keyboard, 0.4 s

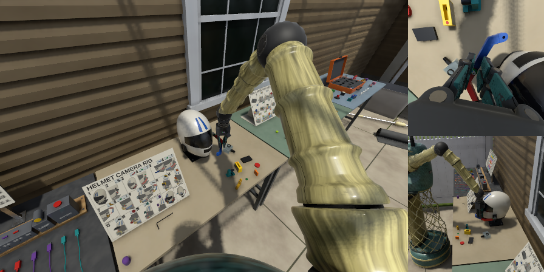R 114 698 758, 1 100 2, -100 1 -2, 16. Base. Head -15 40. Camera 1684, 0 64 77, 100 0 0

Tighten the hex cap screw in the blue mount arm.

> d11 w7 q51
